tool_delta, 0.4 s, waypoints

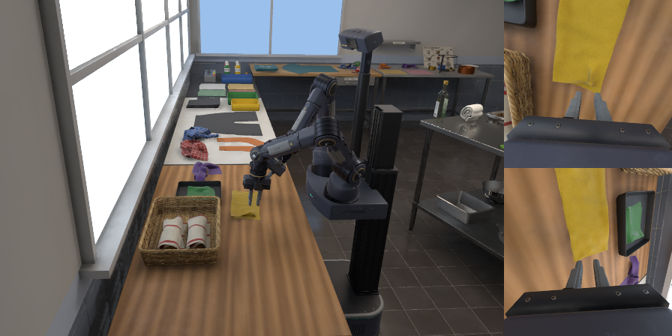R 62 826 1813, -59 81 3, -81 -59 4, 20. L 26 830 1582, -10 99 -2, 98 10 16, 24. Base. Camera 905, 1 39 92, 100 -2 0

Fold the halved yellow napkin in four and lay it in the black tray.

R500500500 L514493504495502530489
